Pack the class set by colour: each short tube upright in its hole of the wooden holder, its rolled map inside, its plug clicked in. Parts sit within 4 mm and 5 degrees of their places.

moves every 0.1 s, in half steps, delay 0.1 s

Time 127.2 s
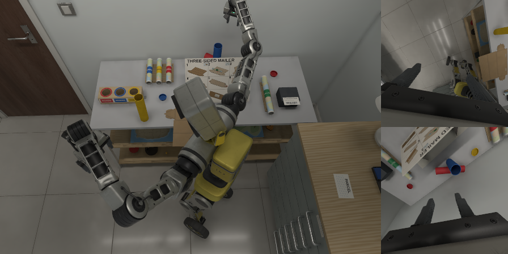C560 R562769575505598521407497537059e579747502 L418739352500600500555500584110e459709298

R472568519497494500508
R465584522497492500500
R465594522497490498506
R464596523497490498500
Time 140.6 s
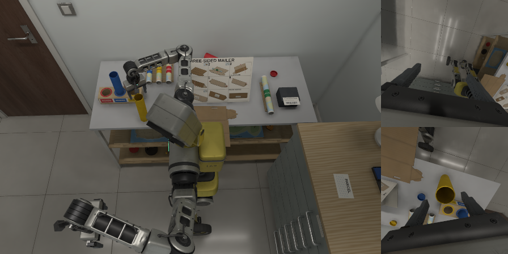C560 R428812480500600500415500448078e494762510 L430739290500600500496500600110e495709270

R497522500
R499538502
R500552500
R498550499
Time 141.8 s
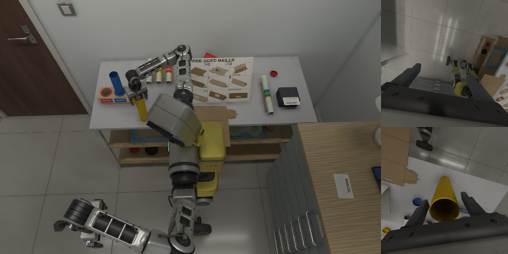C560 R428828480500600500415500448053e493762510 L430739290500600500496500600110e495709270

hold
R500500500500500500497
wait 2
R500488500
R499476502
R496458512502498501500
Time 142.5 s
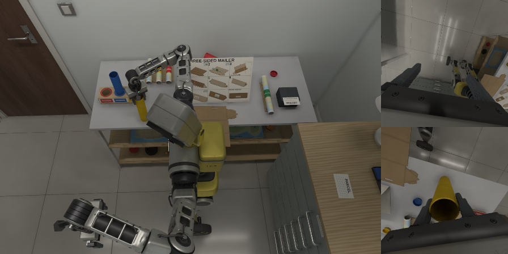C560 R428826480500600500415500448053e493762510 L430739290500600500496500600110e495709270

R489442526503494502500
R481438548505490503500
R474440567507486505500
R470444577507484505500
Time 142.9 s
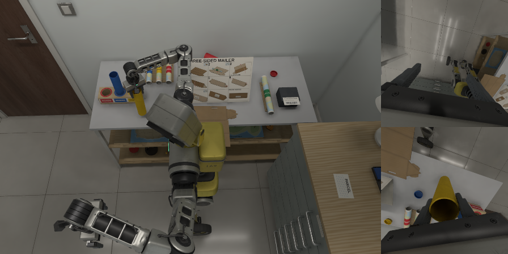C560 R425814488498600503418500443053e494762510 L430739290500600500496500600110e495709270

R469448578508484506500
R468454580510484507500
R466462582510484507500
R472486571508484506500
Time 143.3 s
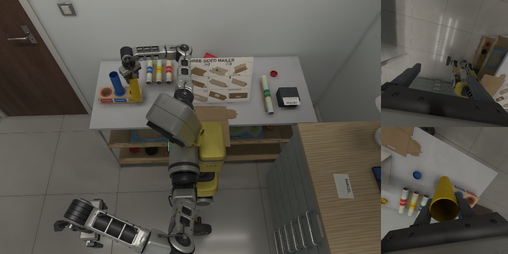C560 R418803505493599508425500433053e492761510 L430739290500600500496500600110e495709270

R479508557507488505500
R488522531503494502500
R496522509502498501500
R500514500
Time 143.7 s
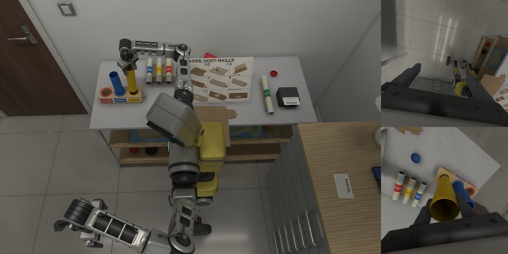C560 R414804515489599511431500428053e491761510 L430739290500600500496500600110e495709270

hold
hold
hold
R500510500
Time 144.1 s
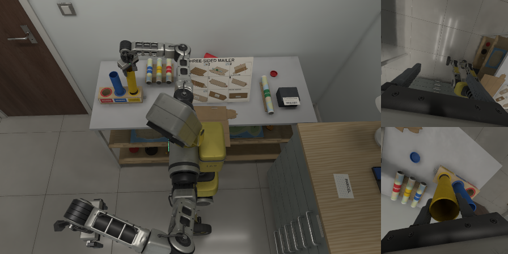C560 R414806515489599511431500428053e491761510 L430739290500600500496500600110e495709270

R500520500
R501518498
R502512497
R504508498
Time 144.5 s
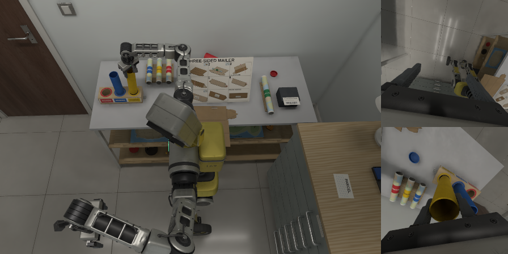C560 R414809515489599511431500428053e492761510 L430739290500600500496500600110e495709270

R505506496
R503506495
R501506498498500499500
R493506507495500494500
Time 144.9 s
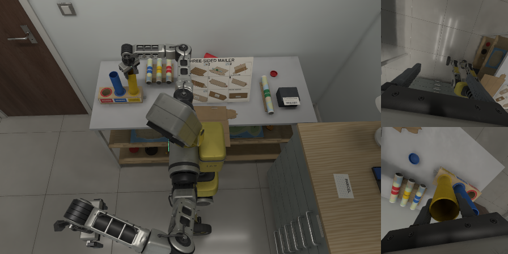C560 R415811515489599511431500428053e492761510 L430739290500600500496500600110e495709270

R484508516490500490500
R478514521488500486500
R478518521489500487500
R484528516491500491500
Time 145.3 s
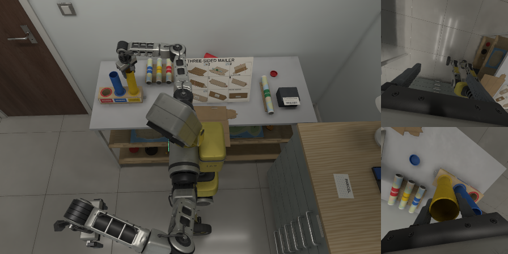C560 R410814519498600502431500428053e483760509 L430739290500600500496500600110e495709270

R493536510
R497538505498500499500
R499536502
R500530500
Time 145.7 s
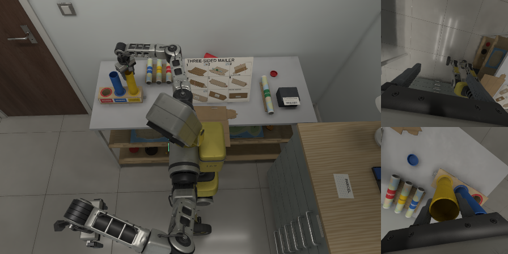C560 R409822520500600500431500428053e480761508 L430739290500600500496500600110e495709270

R500520500
R500510500
hold
hold
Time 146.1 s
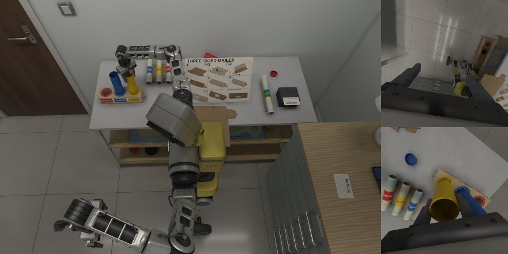C560 R409825520500600500431500428053e480761508 L430739290500600500496500600110e495709270

R500500500500500500515
hold
hold
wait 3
R500486500
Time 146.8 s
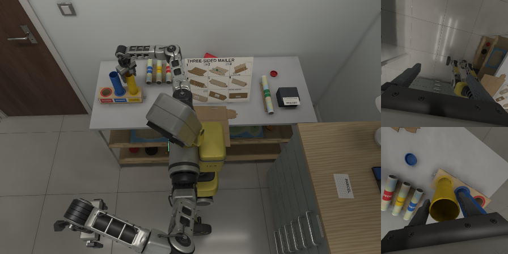C560 R409825520500600500431500428068e480761508 L430739290500600500496500600110e495709270

R500470500
R500448500499502502500
R500432503496508502500
R501434508490518503500
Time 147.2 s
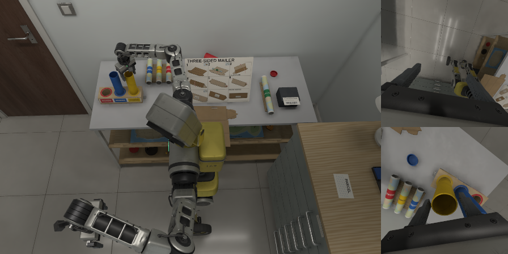C560 R409816520499600499430499429068e481760508 L430739290500600500496500600110e495709270

R502448511485528504500
R501460513484532506500
R501466513485532504500
R499468512485532504500
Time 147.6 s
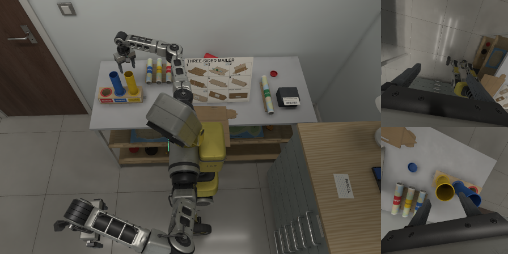C560 R409805523495599489416489446068e481759508 L430739290500600500496500600110e495709270

R499470512484532506500
R500472514484532506500
R500474514484532506500
R498472513484532506500
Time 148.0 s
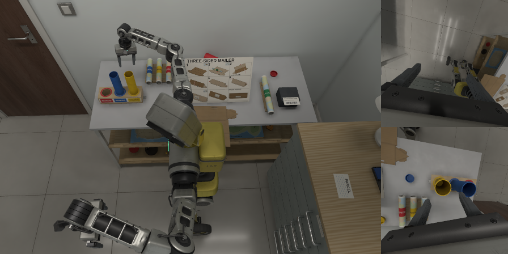C560 R409799526487597479406481470068e481759509 L430739290500600500496500600110e495709270

R500472514484532506503
R500472514484532506500
R500472514484532506500
R498472513484532506500
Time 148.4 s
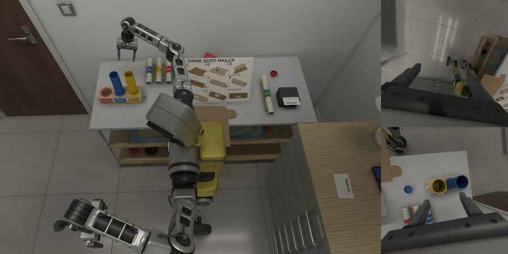C560 R409792529476593471403475497071e482758509 L430739290500600500496500600110e495709270

R498472516484532506500
R498470516484530506500
R498470516484530506500
R498472516484532506500
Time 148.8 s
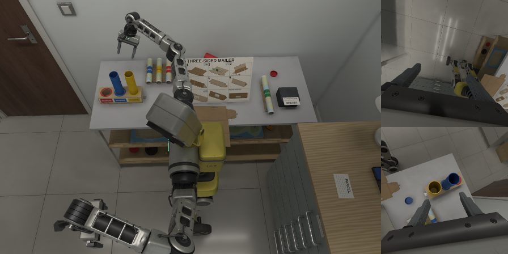C560 R409786532465587467407472524071e483758509 L430739290500600500496500600110e495709270

R498472516484532506500
R498470516484532506500
R498470516484532506500
R497472518484532506500
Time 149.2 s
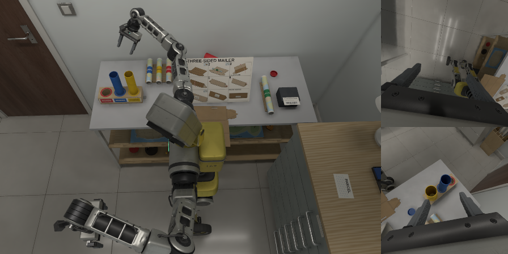C560 R408779536453581466418473550071e485758509 L430739290500600500496500600110e495709270

R499472519484532506500
R499470519484532506500
R500470517484532506500
R499472519485532507500
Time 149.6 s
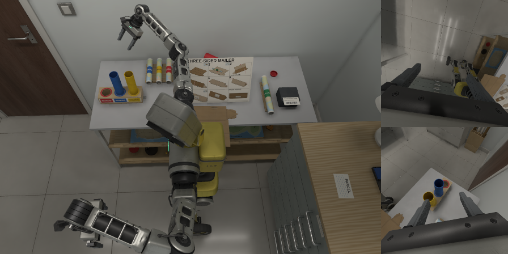C560 R408772540442575469434478572071e488758509 L430739290500600500496500600110e495709270

R499470519485532507500
R499470519484532506500
R499472519484532506500
R499472519484532506500
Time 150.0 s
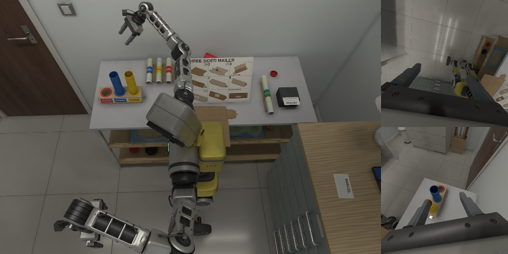C560 R408766544431569476455485588071e491759510 L430739290500600500496500600110e495709270

R500472520484530506503
R500470520484530506500
R500470520484532506500
R500472520484532506500e506506502
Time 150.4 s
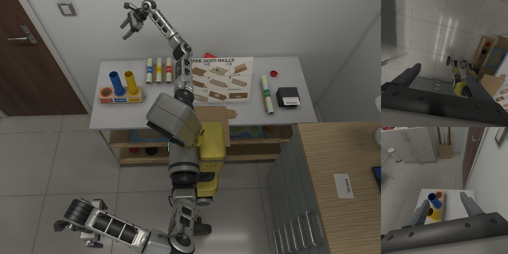C560 R408759548424563485478496597074e493759510 L430739290500600500496500600110e495709270

R500472520484532506500e503506502
R500472520484532506500e502502501
R500472520484532506500e502500501
R500474520487530505500e502500501
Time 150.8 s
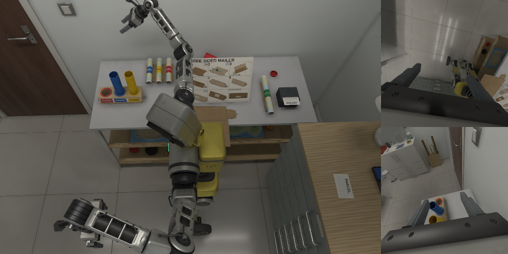C560 R408753553419559497503508600074e494760510 L430739290500600500496500600110e495710270

R500476517488526503500e499498502
R502484511490518503500e499498502
R501492506493510503500e502500501
R500496503e500502500
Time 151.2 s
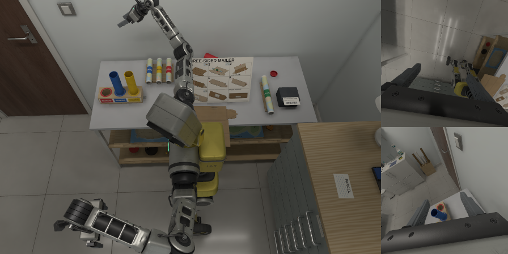C560 R408749556418557506519517597074e493760510 L430739290500600500496500600110e495709270

R499498502500502500500
hold
hold
B499500500
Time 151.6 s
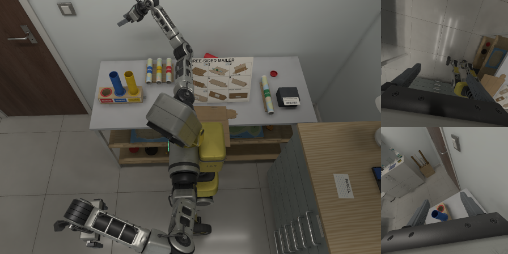C560 R408748556418557507521518596074e493760510 L430739290500600500496500600110e495709270

B493500498
B482500496
B470500493
B458500490
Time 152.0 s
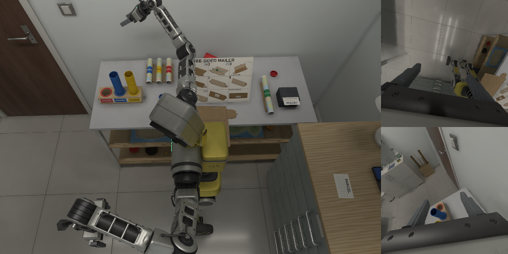C560 R417748558418557508522518596074e502760510 L436740291500600500497500600110e501709271

B449501488
B443501487
B439501486
B438501485
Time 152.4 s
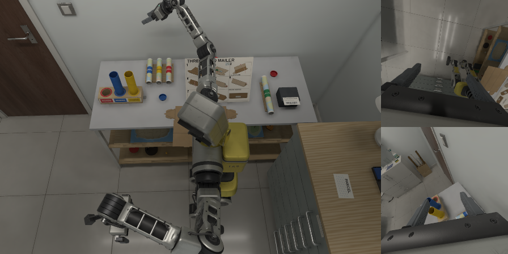C560 R450748562418557512526518595074e532760511 L458739295500600500501500600110e521709271

B440501486
B444500487
B450500488
B459501490
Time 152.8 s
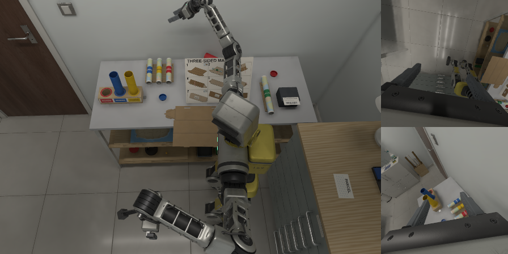C560 R483748565419556515530518594074e563760510 L480739298500600500506500600110e542709272

B470501493
B482500496
B493500497
B500500490
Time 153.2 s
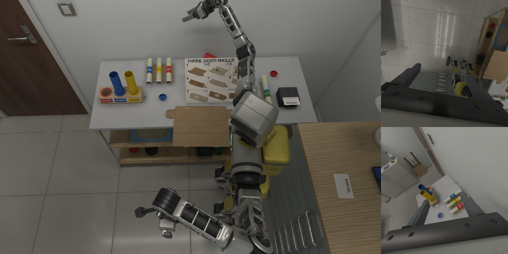C560 R495748565419556516531518593074e574760510 L488739298500600500507500600110e550709271

B502500477
R502500501 L499500502 B502500462
R506502502 B502500449
R506502502 B502499439
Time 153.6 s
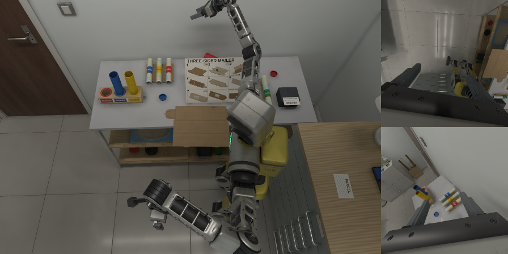C560 R515748573421557525541518589074e588760509 L478739309500600500518500598110e537709275

L499500502 B502499433
R502500501 B502500431
B502500432
B502500438
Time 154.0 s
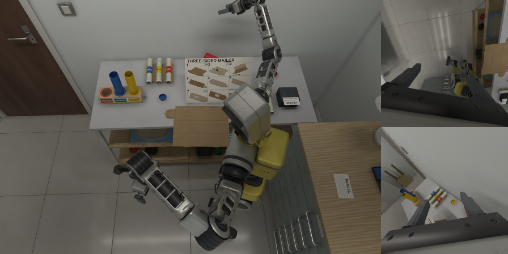C560 R557748582428557541559518579074e614760504 L465739331500600500538500592110e515709286

B502500447
R497500500 B501500458
B501500472
R497500500 L500500497 B500500488
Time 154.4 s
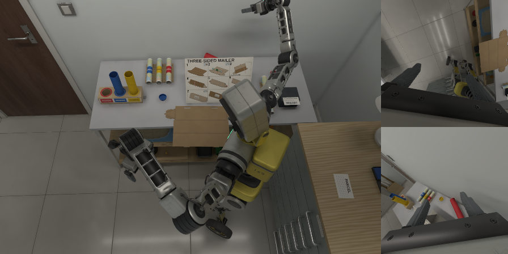C560 R583748583434556550569518570074e629760497 L459739346500600500550500586110e502709295

R493500500 L500500497
hold
hold
R502500501
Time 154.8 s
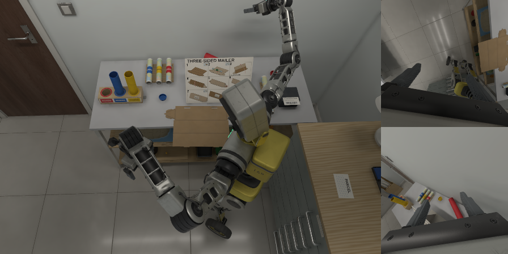C560 R583748583435557550569518570074e630760497 L459739346500600500550500586110e502709294

hold
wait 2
R500504500 L500504500
R500514500e500514500 L500514500e500514500
R500528500e499528502 L500526500e500528500
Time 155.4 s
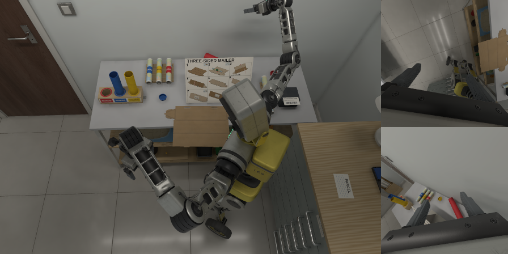C560 R583750583435557550569518570074e630761497 L459741346500600500551500586110e502711294

R500538500e500538500 L500536500e500538500
R500544500e504542498 L500546500e500542497
R500546500e505542496 L500550500e500542497
R500542500e501540498 L500542500e500540500
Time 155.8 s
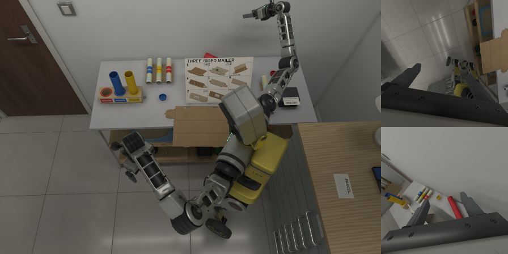C560 R583759583435556550569518570074e631770497 L459751346500600500551500586110e502720294

R500542500e500540500 L500540500e500542500
R500542500e500542500 L500542500e500542500
R500540500e500542500 L500542500e500540500
R500540500e500540500 L500540500e500540500
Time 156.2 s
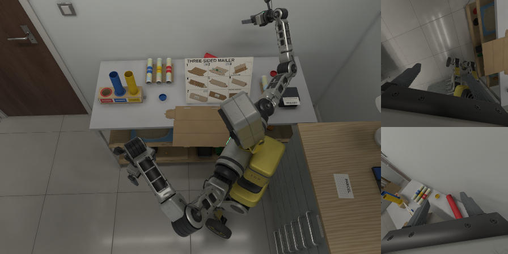C560 R583769583435556550569518570074e631779497 L459760346500600500551500586110e502729294

R500542500e500540500 L500540500e500540500
R500538500e499540502 L500538500e499540502
R500540500e500540500 L500540500e500540500
R500540500e500540500 L500540500e500540500
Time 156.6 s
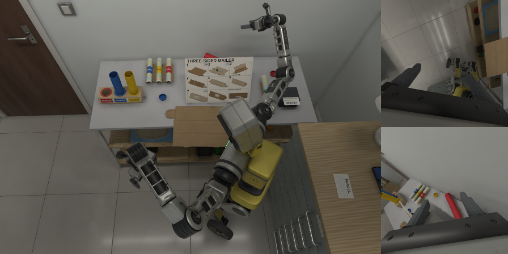C560 R583778583435557550569518570074e631788497 L459769346500600500551500586110e502738294

R500540500e500540500 L500538500e500540500
R500538500e500540500 L500538500e499540502
R500540500e500540500 L500540500e500540500
R500538500e499540502 L500538500e500538500
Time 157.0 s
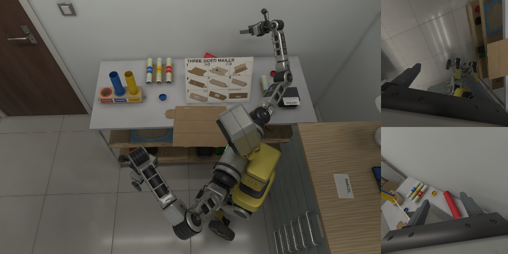C560 R583787583435557550569518570074e631797497 L459778346500600500551500586110e502747294

R500532500e496536502 L500532500e500536503
R500522500e492530504 L500522500e501530506
R500512500e495516504 L500510500e502516504
hold
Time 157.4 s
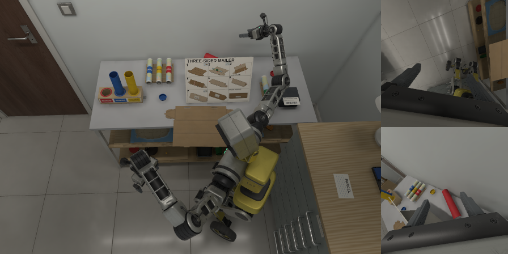C560 R583792583435557550569518570074e629803497 L459783346500600500551500586110e502753295

hold
R500500500 L500502500
hold
R500502500
R506510499500498500500
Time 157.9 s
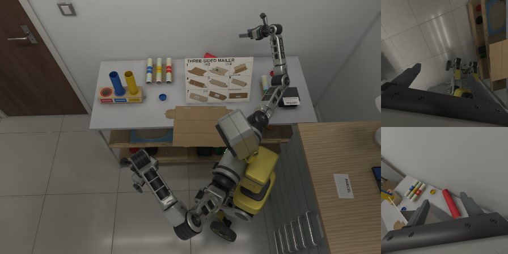C560 R583792583435557550569518570074e630803497 L459783346500600500551500586110e502753295

R514520500500496500500
R528538503500492500500
R541556505500488500500
R554572504500486500500
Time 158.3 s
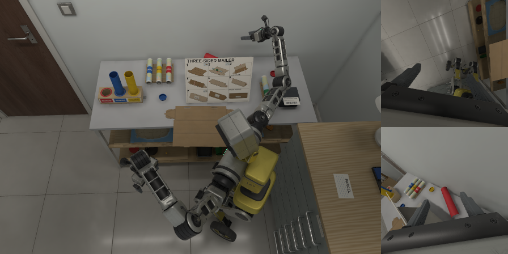C560 R589800583432557546565518574074e633805495 L459783346500600500551500586110e502753294

R558580505500484500500
R554586504500482500500
R543592501500484500500
R524592497501488498500e502518497
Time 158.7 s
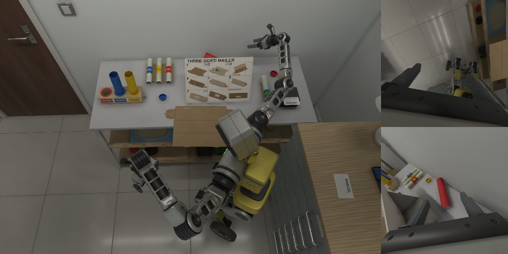C560 R600819584426556537555518582074e635806494 L459783346500600500551500586110e502753294

R502588494501490498500
R476580493500494500500
R463574491
R452570488
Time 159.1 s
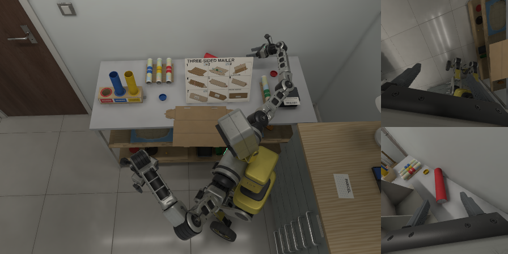C560 R596837582425556534551517584074e637811491 L459783346500600500551500586110e502753294

R449568488
R451564490
R454560489
R464546492
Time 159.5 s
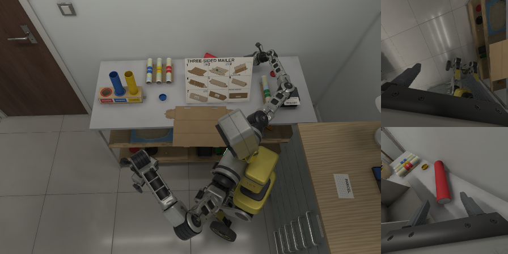C560 R585852580425557534551517584074e639813490 L459783346500600500551500586110e502753294

R476530495
R488514496
hold
R500500500
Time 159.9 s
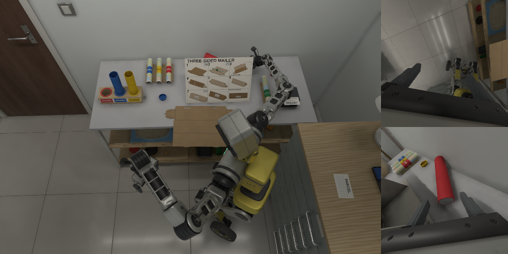C560 R582856579425557534551517584074e638814490 L459783346500600500551500586110e502753294

hold
R500500500
R497506500
R493516503
R481530506
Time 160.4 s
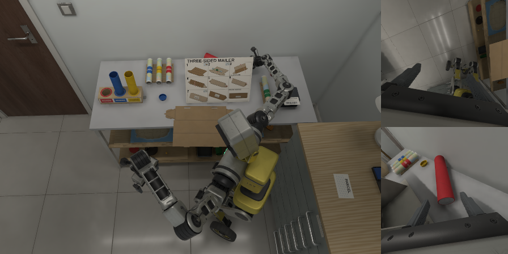C560 R581858579425557534551517584074e637814491 L459783346500600500551500586110e502753294

R473544507500498500500
R474544506
R479536505
R485526504
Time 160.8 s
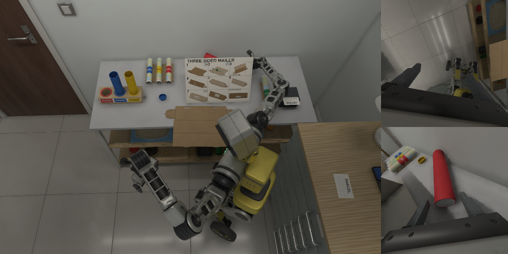C560 R576867580424556533550518585074e632813495 L459783346500600500551500586110e502753294

R489518505
R493512503
hold
hold
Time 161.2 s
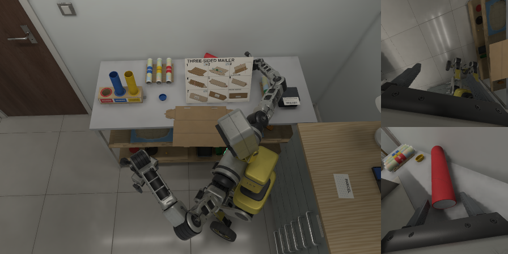C560 R574869581425557533550517585074e629810498 L459783346500600500551500586110e502753294

R501500498500500500475
hold
hold
hold
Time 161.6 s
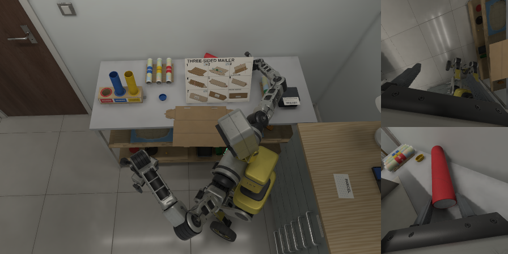C560 R574869581425557533550517585053e629810498 L459783346500600500551500586110e502753294

hold
R500500500500500500495
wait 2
R505490496
R512476494
R521460488
R529446484
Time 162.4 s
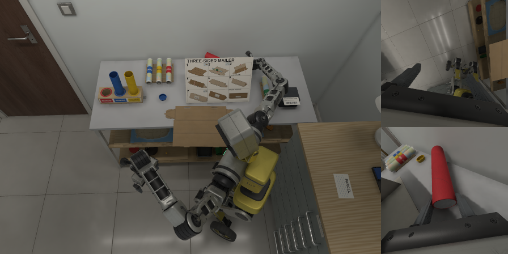C560 R577865579425557533551517585053e634811494 L459783346500600500551500586110e502753294

R539436486500496503500
R544430490499490504500
R553424494498484506500
R560416496498478506500
